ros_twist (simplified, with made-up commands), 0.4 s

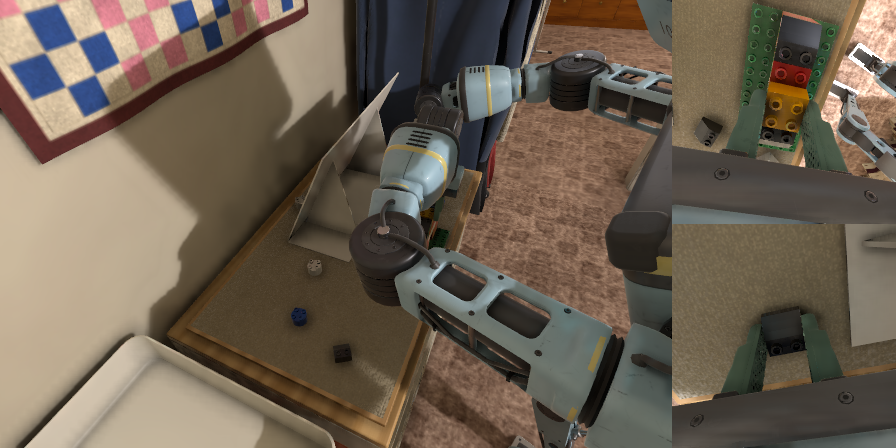R 645 -300 31, 0 0 -100, 97 25 0, 30. L 495 -66 117, 0 0 -100, -96 -27 1, 30. Base. Camera 224 496 668, 51 -51 -69, -75 -66 -7

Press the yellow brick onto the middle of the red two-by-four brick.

right_twist: {linear: {x: 0.000, y: 0.000, z: 0.000}, angular: {x: 0.00, y: 0.00, z: 0.00}}
right_gripper: {position: 0.000}
left_twist: {linear: {x: 0.002, y: -0.002, z: -0.035}, angular: {x: 0.00, y: 0.00, z: 0.00}}
left_gripper: {position: 0.001}
cmd_vel: {linear: {x: 0.000, y: 0.000}, angular: {z: 0.000}}
